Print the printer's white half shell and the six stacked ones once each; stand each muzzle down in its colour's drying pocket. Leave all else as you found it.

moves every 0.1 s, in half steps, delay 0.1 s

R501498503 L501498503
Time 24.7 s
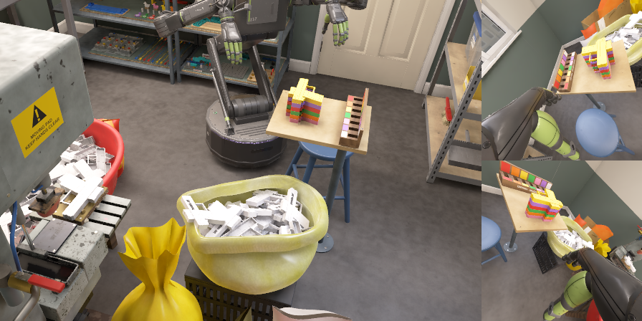C540 R507713672500600500535500406096t515488623i521606624m504606625r487607622l472604602e429698706 L609694685500600500465500594096t515512623i521394624m504394625r487393622l472396602e651677757

E490498
E466493
E433487
E400481
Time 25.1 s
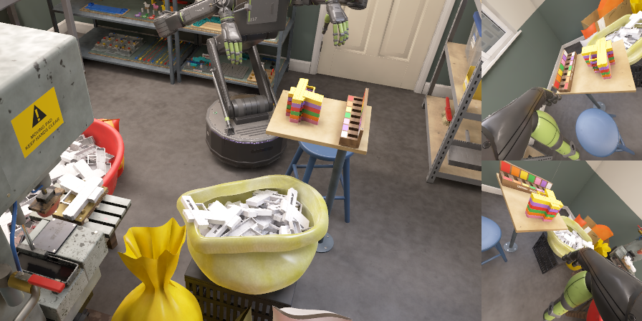C540 R507714672500600501535500406096t515488623i521606624m504606625r487607622l472604602e430698706 L610694685500600501465500594096t515512623i521394624m504394625r487393622l472396602e651677757

E378477
E370475
E380477
E404481
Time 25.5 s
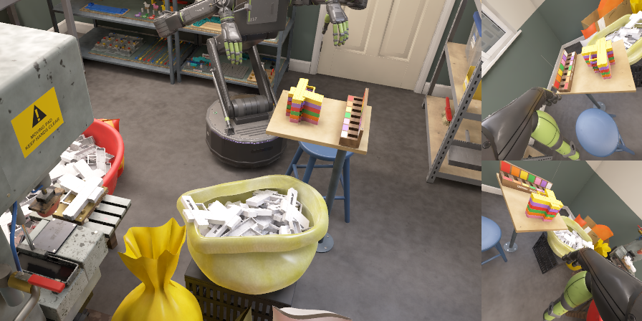C540 R507714672500600501535500406096t515488623i521606624m504606625r487607622l472604602e430698706 L610694685500600501465500594096t515512623i521394624m504394625r487393622l472396602e651677757

E439488
hold
hold
hold
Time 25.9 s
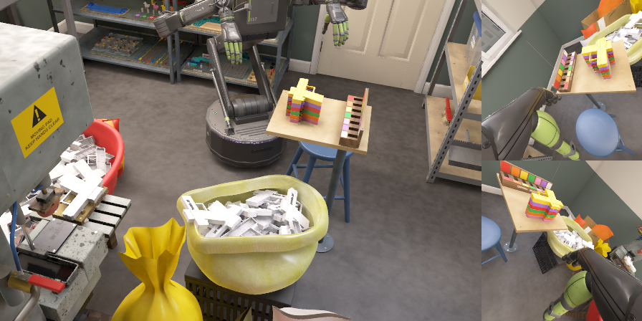C540 R507713672500600501535500406096t515488623i521606624m504606625r487607622l472604602e430698706 L610694685500600501465500594096t515512623i521394624m504394625r487393622l472396602e651677757

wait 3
R499496503
R499490503e500492500 L499490503e500492500
R501478502e500480500 L499478503e500480500
R501464502e500466500 L501464502e500466500
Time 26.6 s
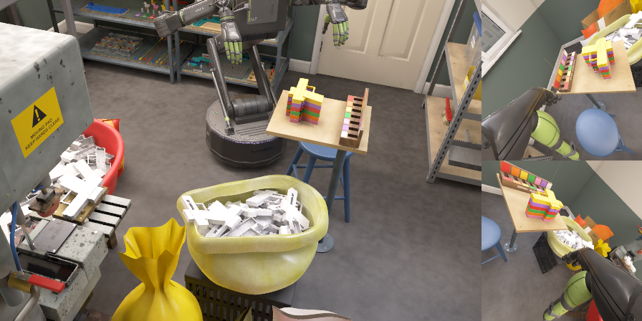C540 R507712672500600501535500406096t515488623i521606624m504606625r487607622l472604602e430696706 L609693685500600501466500594096t515512623i521394624m504394625r487393622l472396602e651675757

R501452502e502458499 L501452502e500458500
R501442502e503454496 L501442502e497452499
R501450502e503458496 L499450503e497458499
R499466503e500468500 L499466503e500468500
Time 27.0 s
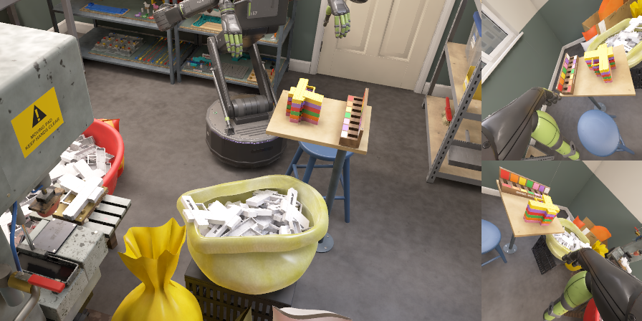C540 R507703672500600501535500406096t515488623i521606624m504606625r487607622l472604602e430688705 L609684685500600500466500594096t515512623i521394624m504394625r487393622l472396602e650668757

R499470503e498472501 L501472502e503470501
R501462502e500464500 L501462502e503464501
R501454502e500456500 L502456504e500458500
R501456502e500458500 L502458504e500460500
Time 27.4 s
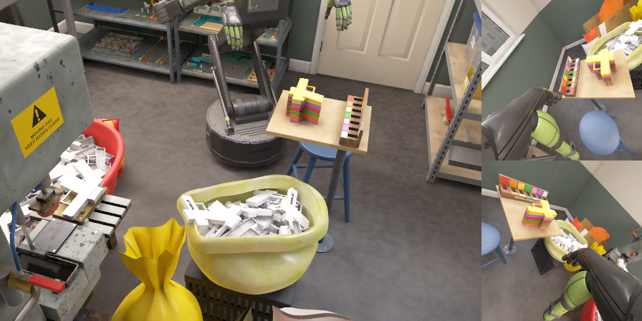C540 R507695672500600501535500406096t515488623i521606624m504606625r487607622l472604602e430681705 L609676685500600501465500594096t515512623i521394624m504394625r487393622l472396602e650660757

R501460502e500460500 L501460502e500462500
R502464504e500464500 L499462503e500464500
R499472503e497468504 L499472503e503468501
R499486503e496482505
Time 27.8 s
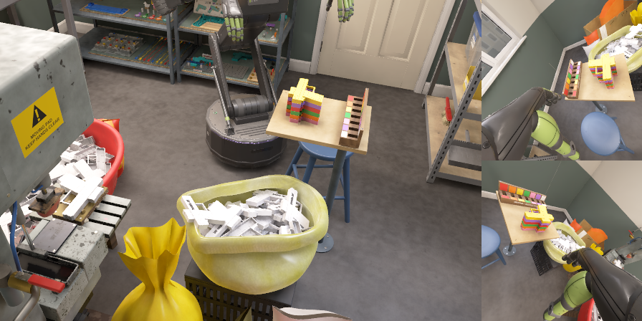C540 R507687672500600501535500406096t515488623i521606624m504606625r487607622l472604602e430672705 L609668685500600501465500594096t515512623i521394624m504394625r487393622l472396602e650651757

L501496502
hold
hold
hold
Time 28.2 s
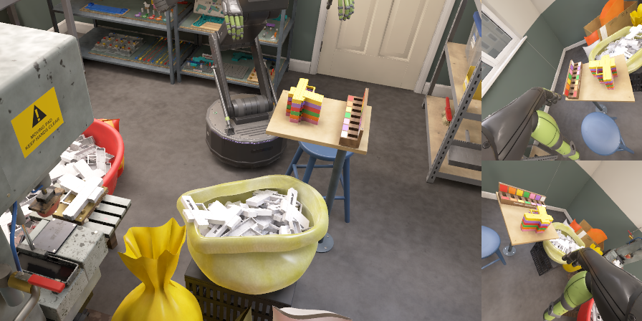C540 R507686672500600501535500406096t515488623i521606624m504606625r487607622l472604602e429670706 L609666685500600501465499594096t515512623i521394624m504394625r487393622l472396602e651649757

hold
B502496504
B506489511
B510481519
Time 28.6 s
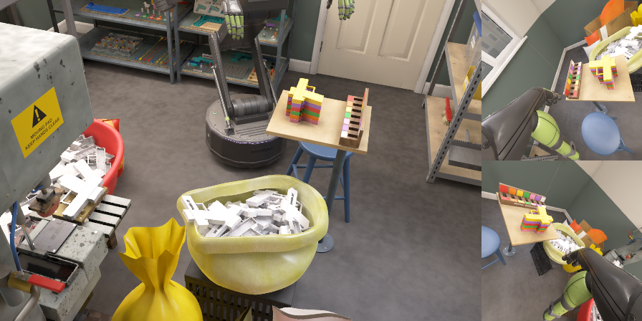C540 R508685671500600500535500406096t515488623i521606624m504606625r487607622l472604602e429670705 L610666685500600500465500594096t515512623i521394624m504394625r487393622l472396602e650649757

B514474525
B518466532
B522460539
B526455545
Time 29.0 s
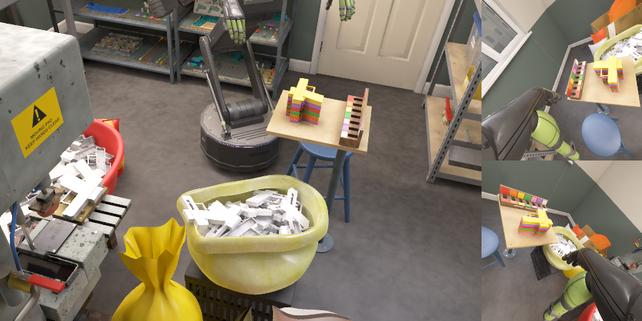C540 R508685659500600500543500410096t515488623i521606624m504606625r487607622l472604602e428670689 L609666681500600500457500590096t515512623i521394624m504394625r487393622l472396602e645649756

B528451549
B531446554
B532444556
B534441559
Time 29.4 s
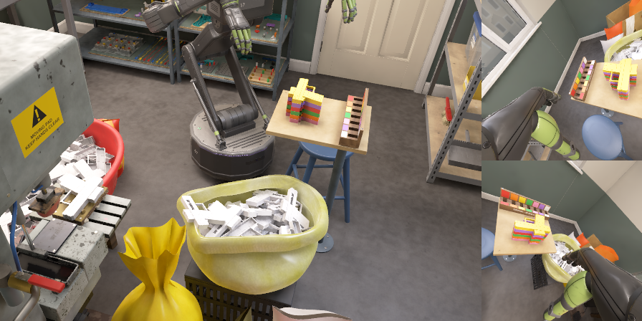C540 R513685637500600500557500418096t515488623i521606624m504606625r487607622l472604602e429670656 L609666675500600500444500583096t515512623i521394624m504394625r487393622l472396602e633649755

B534441559
B535440560
B535441559
B534442558
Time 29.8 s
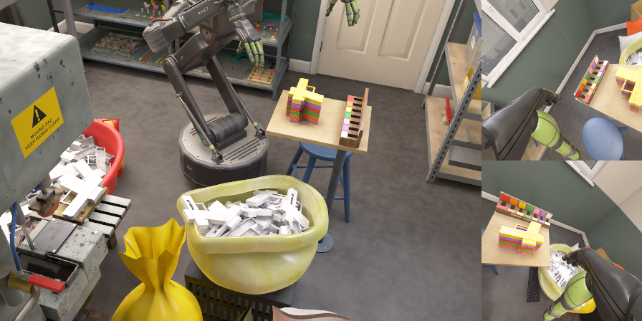C540 R523685612500600501571500429096t515488623i521606624m504606625r487607622l472604602e437670615 L611666666500600500429500571096t515512623i521394624m504394625r487393622l472396602e620649750

B532445555
B529448552
B527452548
B524458542
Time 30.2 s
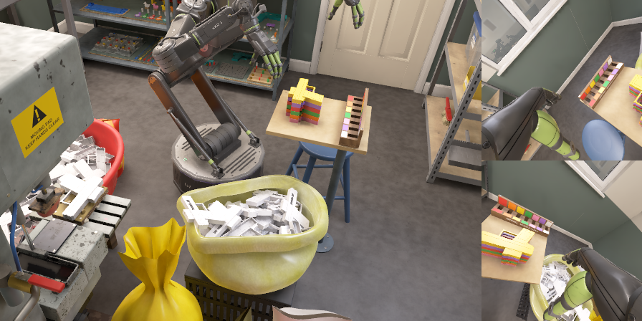C540 R536685591500600501581500442096t515488623i521606624m504606625r487607622l472604602e451670579 L614666659500600501419499558096t515512623i521394624m504394625r487393622l472396602e608649743

B520464536
B516470530
L499498506 B512477523
B508484515
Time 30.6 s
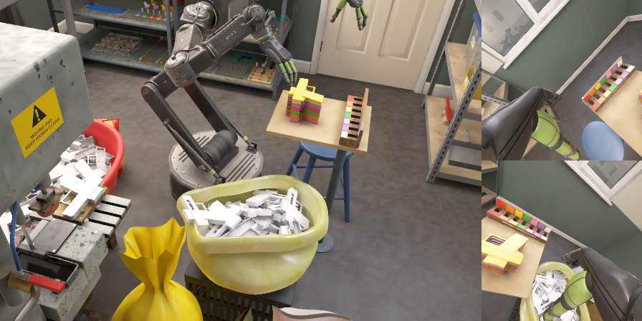C540 R546685579500600501587501451096t515488623i521606624m504606625r487607622l472604602e464670557 L616666656500600501413499549096t515512623i521394624m504394625r487393622l472396602e601649738

B504492507
hold
hold
hold
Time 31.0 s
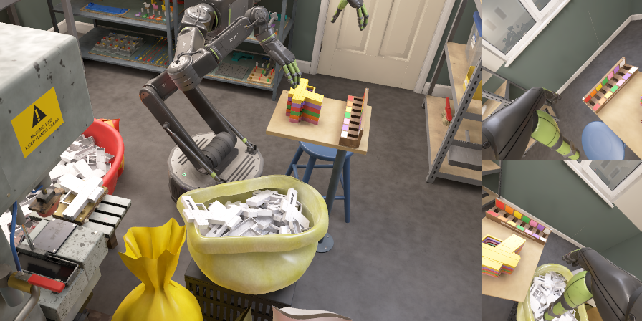C540 R548685578500600501588500452096t515488623i521606624m504606625r487607622l472604602e468670552 L616666655500600500412500548096t515512623i521394624m504394625r487393622l472396602e600649737

hold
hold
hold
hold
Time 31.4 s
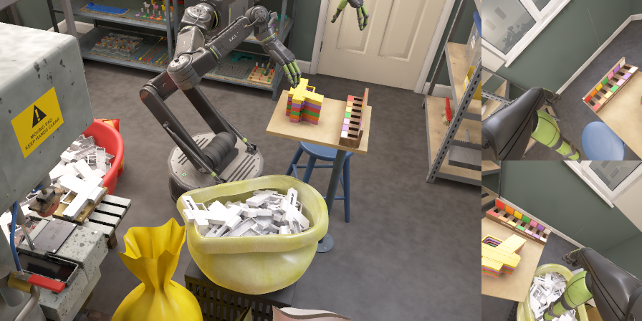C540 R548685577500600501588500452096t515488623i521606624m504606625r487607622l472604602e467670552 L616666655500600501412500548096t515512623i521394624m504394625r487393622l472396602e600649736

hold
hold
Ri499500500m500491500r500498500
Ri497500500m500470494r500475500l501490505
Ri495500500m501448474r501445484l504460505
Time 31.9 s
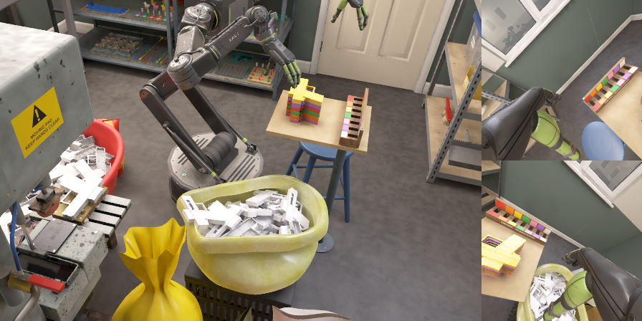C540 R548685578500600501588500452096t515488623i521606624m504604625r487606622l472604602e467670552 L616666655500600500412500548096t515512623i521394624m504394625r487393622l472396602e600649736

Ri495500500m502450454r502442458l507438483
Rm502472458r502464448l506450456
Rr501489463l503478457
Rr501499485l500499475
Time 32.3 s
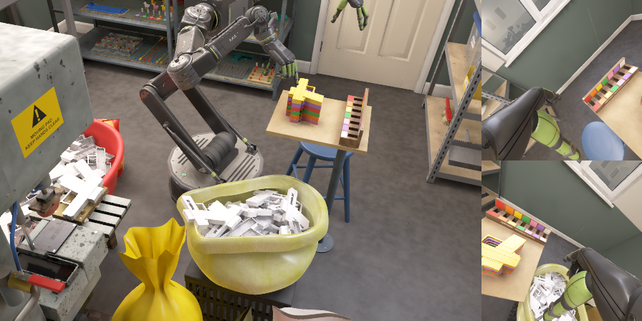C540 R548685578500600501588500452072t515488623i515605624m506544578r489540575l479538575e467670552 L616666655500600500412500548096t515512623i521394624m504394625r487393622l472396602e600649736

Rr501500496l500500494
Rl501500498
Rr500500499l500500498
Rl500500498
hold
Rl500500499
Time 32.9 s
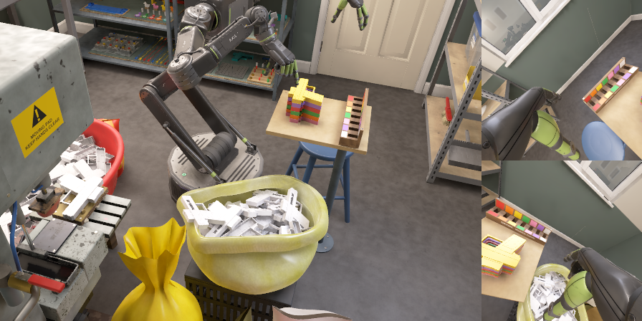C540 R548685578500600501588500452072t515488623i515605624m506544575r490540566l478539560e467670552 L616666655500600500412500548096t515512623i521394624m504394625r487393622l472396602e600649736

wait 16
Re514518503
Re522538503
Re529542507
Re534546511
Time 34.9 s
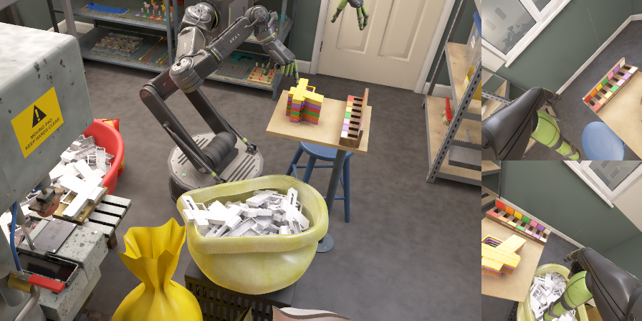C540 R548685578500600501588500452072t515488623i515605624m506544575r490540566l478539559e469673552 L616666655500600500412500548096t515512623i521394624m504394625r487393622l472396602e600649736

R500496502e533546510
Re536548513
Re530538512
hold
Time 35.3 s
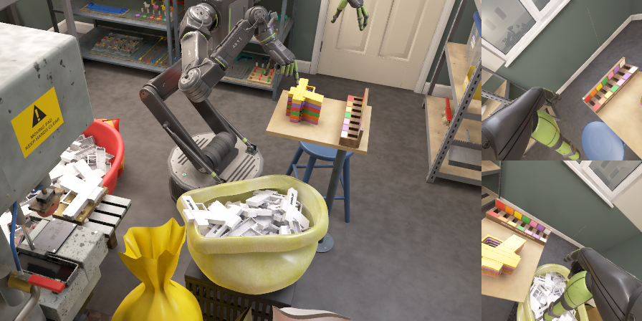C540 R548685578500600501588500452072t515488623i515605624m506544575r490540566l478539559e476683555 L616666655500600500412499548096t515512623i521394624m504394625r487393622l472396602e600649736

hold
hold
hold
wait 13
R493488486499500496500t500504501i500492501e478490497 L496502516
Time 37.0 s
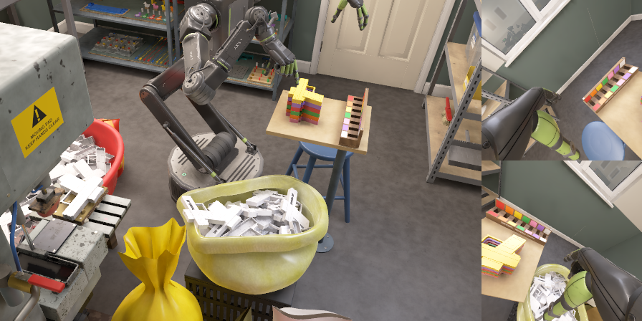C540 R548685578500600501588500452072t515488623i515605624m506544575r490540566l478539559e478685556 L616666655500600500412500548096t515512623i521394624m504394625r487393622l472396602e600649736

R487474468499498489500t500512502i500483502e450484492 L494506533
R476456440499498479500t500512501i500484501e419484493 L489510561
R468440414499498471500t500512500i500494500e397484499 L486516583
R460432404494498468500t500510500i500495500e391482508 L484518597
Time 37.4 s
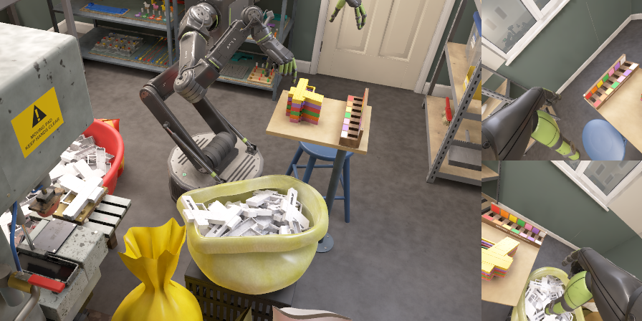C540 R546681570508600501588493453054t515498625i515590625m506544575r490540566l478539559e468683554 L615668662500600500412500548096t515512623i521394624m504394625r487393622l472396602e599651743

R456434405487498470500t500504500i500493500m500500499e408488514 L485520601
R448440409479500476500t500516500i501479499m500500497r500500498l501501498e434508517 L487522602
R440442411470504480500t500504500i500496500m500500499r499500500l501500500e465528518 L487522602
R430450417464508489500t500499500i500506500m500500501r500500501e484538517 L485520601
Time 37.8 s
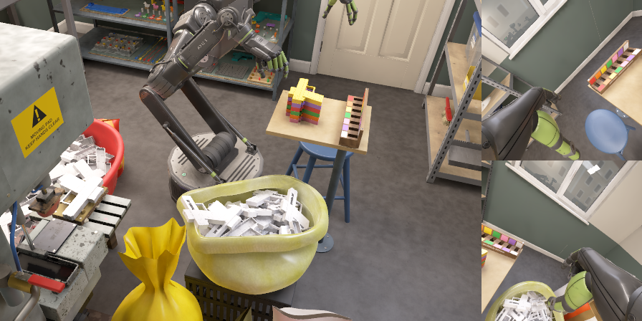C540 R535665546531594489584467456032t515513625i515575625m506544573r490540565l479539558e447683558 L612673686500600500412500548096t515512623i521394624m504394625r487393622l472396602e589657770

R423456419457512498500l500500501 L485520601
R413464425449514508500 L487520596
R404472431444518519500i500502500 L486518589
R399480440444520527500 L490514567
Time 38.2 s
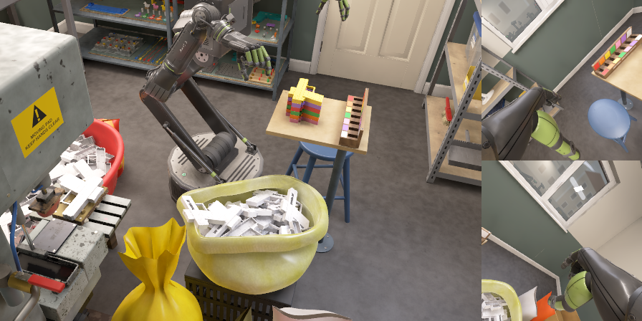C540 R520657529531587461580454462041t515508625i515584625m506544574r490540566l479539559e445689560 L609677705500600500412500548096t515512623i521394624m504394625r487393622l472396602e576659786

R397486448449522533500 L494508542
R396494454454524536500 L500504518
R393500459457526539500 L501500504
R389502465462528536500
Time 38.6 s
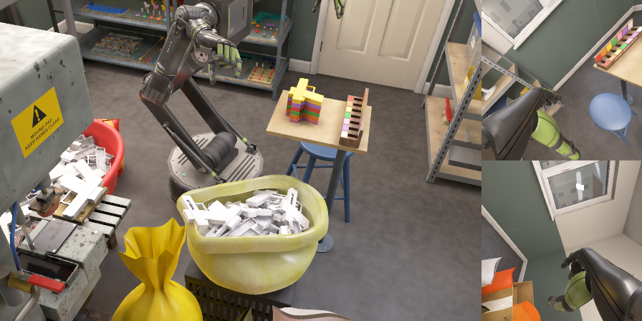C540 R494653514501565424586460467042t515508625i515585625m506544574r490540566l479539559e441697566 L607680715500600500412500548096t515512623i521394624m504394625r487393622l472396602e564660794

R383502471467530533500
R380502477472532528500
R379502481475532525500
R380502487479532519500
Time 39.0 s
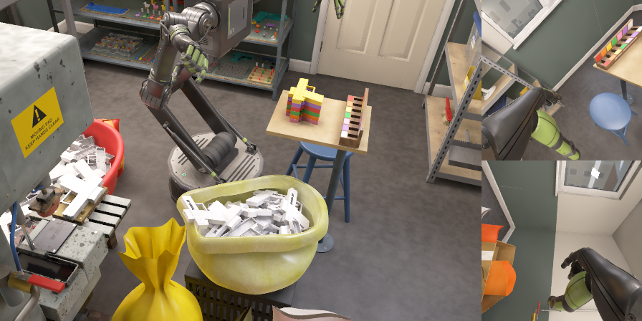C540 R470653508474545415586470458042t515508625i515585625m506544574r490540566l479539559e439704571 L607680715500600500412500548096t515512623i521394624m504394625r487393622l472396602e565660794

R378502493482534516500
R381500499483534510500
R382500502484536506500
R389500499484534504500
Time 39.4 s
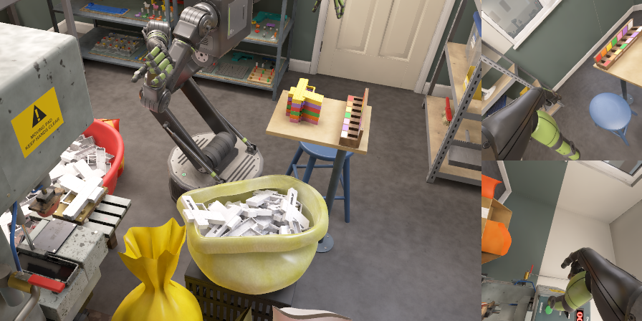C540 R442652506449528419577473442042t515508625i515585625m506544574r490540566l479539559e437712578 L607680715500600500412500548096t515512623i521394624m504394625r487393622l472396602e565660794

R397498491486530505500
R421498468491520504500
R446498450495512503500
R471498452
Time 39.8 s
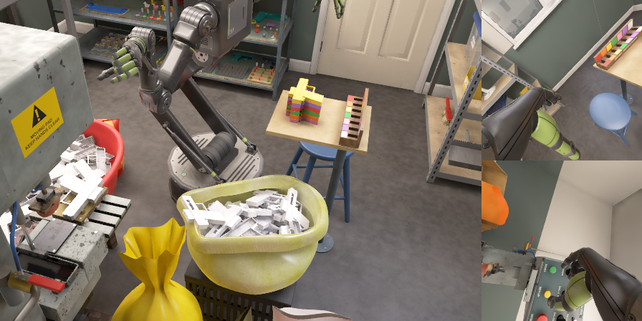C540 R419652503432519429564469430042t515508625i515585625m506544574r490540566l479539559e437715582 L607680715500600500412500548096t515512623i521394624m504394625r487393622l472396602e565660794

R488498464
R498498481
hold
hold
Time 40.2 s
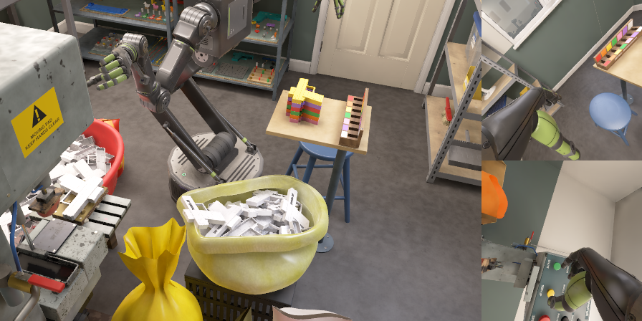C540 R414652496430518431563469429042t515508625i515585625m506544574r490540566l479539559e436713580 L607680715500600501412500548096t515512623i521394624m504394625r487393622l472396602e565660794

hold
R502498500
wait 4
R504496501 L504500501
hold
hold
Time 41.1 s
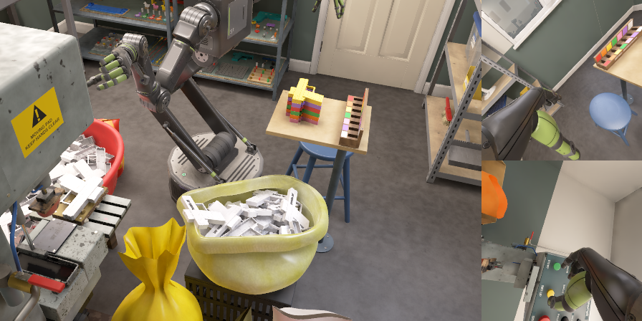C540 R414652496430518431563469429042t515508625i515585625m506544574r490540566l479539559e436713580 L607680715500600501412500548096t515512623i521394624m504394625r487393622l472396602e565660794

hold
R498498491
R491496479
R480496464498498500500
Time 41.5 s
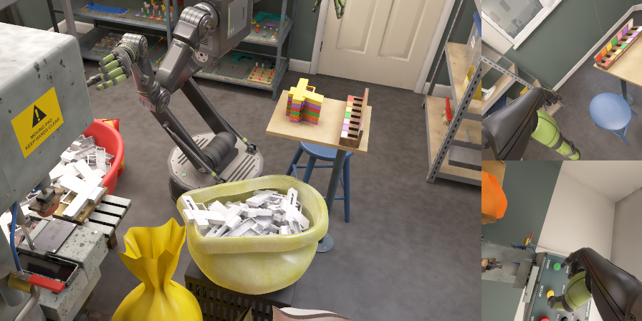C540 R414651494430518431563469429042t515508625i515585625m506544574r490540566l479539559e436712579 L607680715500600501412500548096t515512623i521394624m504394625r487393622l472396602e565660794

R474496456
R478498457
R486498466
R495498478
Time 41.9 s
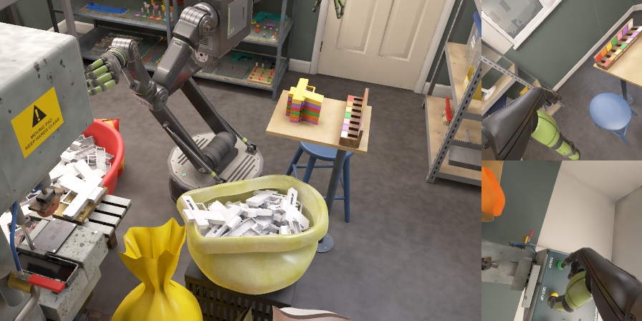C540 R409651485431518430563468430042t515508625i515585625m506544574r490540566l479539559e435709577 L607680715500600501412500548096t515512623i521394624m504394625r487393622l472396602e565660794

R500496490
R503498505
R506500518502500500500
R509508539504498501500i499503500
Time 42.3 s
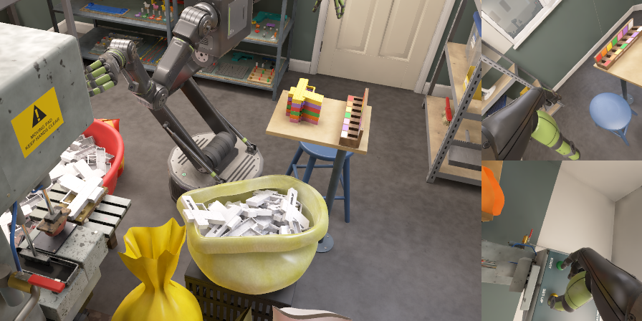C540 R409651485431518430564468430041t515508625i515584625m506544574r490540566l479539559e434708576 L607680715500600500412500548096t515512623i521394624m504394625r487393622l472396602e565660794

R511518554506492501500t500503500i500497500
R507548557512480503500i500496500
R495578552521470507500
R484602541526462511500t500499500i500499500
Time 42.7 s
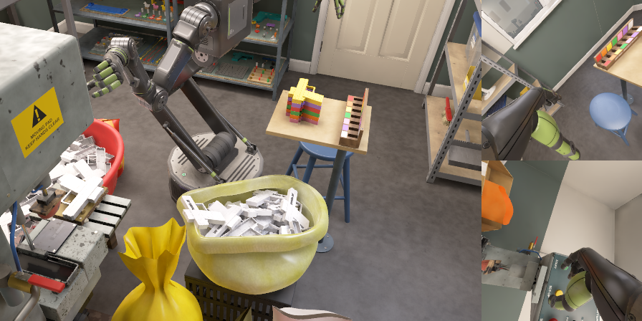C540 R410659495438521424571474435038t515510625i515582625m506544574r490540566l479539559e433713582 L607680715500600501412500548096t515512623i521394624m504394625r487393622l472396602e565660794

R479612536530456512500t500505500i500493500m500500499r500500499l500500499
R478614532531456510500t500502500i500499500m500499500r499500500l501500500
R479610528529458509500t500506499i500494499m500500499r500500499l500500499
R481610518525466508500t500499500i500503500m500500501r500500501l500500501e484508533
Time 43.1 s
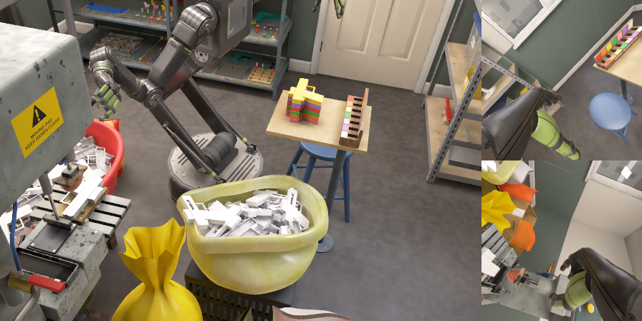C540 R406684503462535414590492457033t515513625i515578625m506544574r490540566l479539559e426719596 L607680715500600500412500548096t515512623i521394624m504394625r487393622l472396602e565660794

R486608507517474506500
R490600491507484504500
R494588482501494502500
R498566483498500501500m500500499
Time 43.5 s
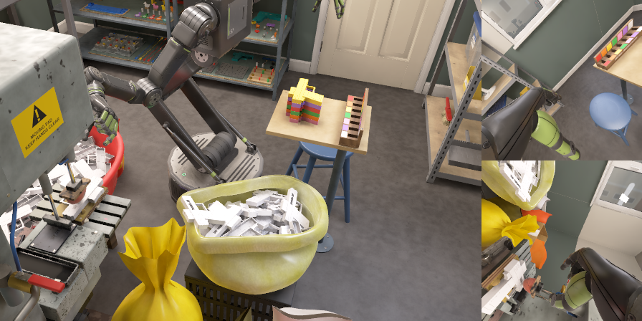C540 R403706504475542413596499472035t515512625i515581625m506544575r490540567l479539560e424721602 L607680715500600500412500548096t515512623i521394624m504394625r487393622l472396602e565660794

R499542489r500500499
R499518496
hold
hold
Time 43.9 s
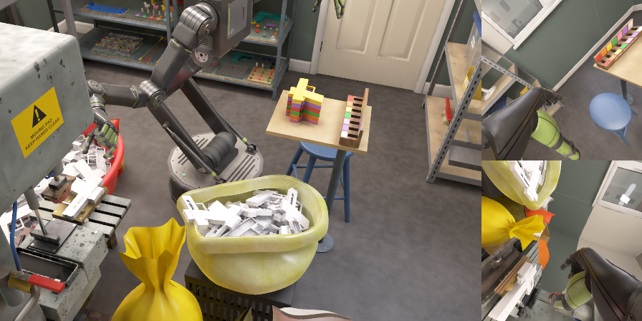C540 R403715502475540412596499472035t515512625i515581625m506544574r490540566l479539560e427724604 L607680715500600500412500548096t515512623i521394624m504394625r487393622l472396602e565660794

hold
hold
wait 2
R501508496498500501500
R500522492493500502500
